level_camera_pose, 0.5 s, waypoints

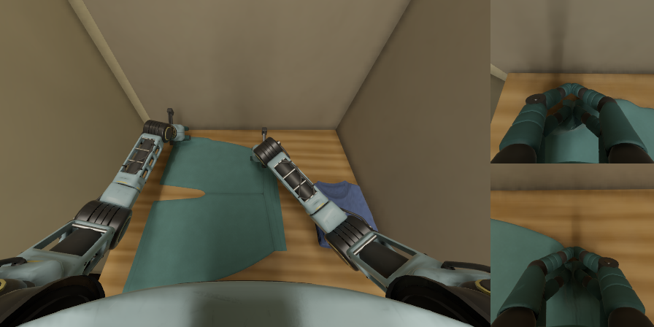R 68 586 457, 0 81 59, 100 0 0, 0, tips 19 -3 130, 19 6 132, -19 9 128, -19 -7 128. L -286 574 566, 0 73 68, 100 0 0, 0, tips 19 3 131, 19 -6 132, -19 -9 128, -19 8 128. Base. Head 0 55. Camera 779, 0 82 57, 100 0 0
R517647364500581559600500500000t500500500i500500500m500500500r500500500 L429644392500573568600500500000t500500500i500500500m500500500r500500500 B500500500 E500500

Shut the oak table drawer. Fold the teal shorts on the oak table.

R517633351500575566600500500000t500530476i500454456m500462470r500536469 L428621369500569573600500500001t500469476i500545457m500538469r500463470
